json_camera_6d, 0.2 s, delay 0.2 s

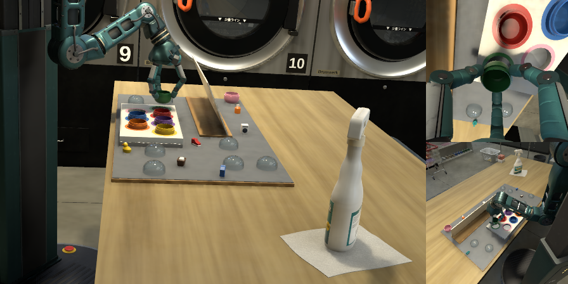R -155 -153 1939, -8 95 30, -99 -10 7, 47, tips 0 -32 152, 26 15 152, -28 16 152. Base. Camera 560, 8 -95 -31
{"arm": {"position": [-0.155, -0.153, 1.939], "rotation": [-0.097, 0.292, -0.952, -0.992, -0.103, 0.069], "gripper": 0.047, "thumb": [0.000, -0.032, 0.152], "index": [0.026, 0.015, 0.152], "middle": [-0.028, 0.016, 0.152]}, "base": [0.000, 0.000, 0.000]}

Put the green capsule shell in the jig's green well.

{"arm": {"position": [-0.159, -0.151, 1.943], "rotation": [-0.091, 0.300, -0.950, -0.993, -0.104, 0.062], "gripper": 0.032, "thumb": [0.000, -0.024, 0.149], "index": [0.016, 0.009, 0.148], "middle": [-0.019, 0.009, 0.149]}, "base": [0.000, 0.000, 0.001]}
